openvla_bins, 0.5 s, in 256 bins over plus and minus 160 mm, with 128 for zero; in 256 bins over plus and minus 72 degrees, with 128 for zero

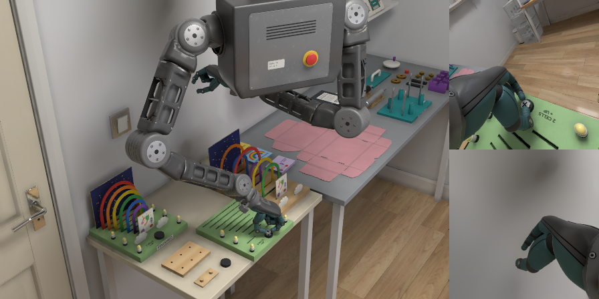R -97 -227 2075, -73 41 55, -46 -89 6, 11, tips 15 29 124, 15 65 126, 6 44 74, -10 40 66. L 148 274 1930, 2 87 50, -98 13 -17, 9, tips 17 -27 107, 19 -57 109, 6 -44 67, -10 -42 60. Base. Camera 1244, -3 -86 -50

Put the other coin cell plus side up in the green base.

128 128 128 128 128 128 30 128 128 128 128 128 128 128 128 128 128 128 128 130 133 132 128 128 128 14 128 128 128 128 128 128 128 128 128 128 128 128 128 128 128
